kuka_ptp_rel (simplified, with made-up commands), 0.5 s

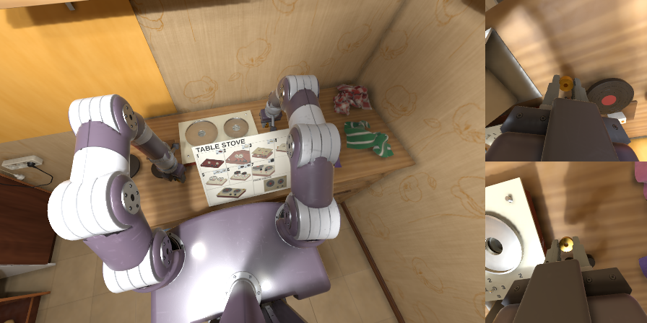R joints 11 53 26 64 8 22 -17, 588 -284 74, 26 0 -97, -3 -100 -1, 26. L joints -1 29 44 96 2 11 147, 387 181 69, 0 -1 -100, 53 85 0, 27. Torso joints 774. Base. Camera 5 -16 831, 46 -11 -88, -23 -97 0

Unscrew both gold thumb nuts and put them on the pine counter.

R: PTP_REL {A1 0.48, A2 6.20, A3 0.74, A4 -3.75, A5 1.78, A6 -3.29, A7 -2.33}
R: GRIP(15.8)
L: PTP_REL {A1 0.15, A2 7.82, A3 2.17, A4 -5.37, A5 1.67, A6 -4.75, A7 -1.82}
L: GRIP(16.2)
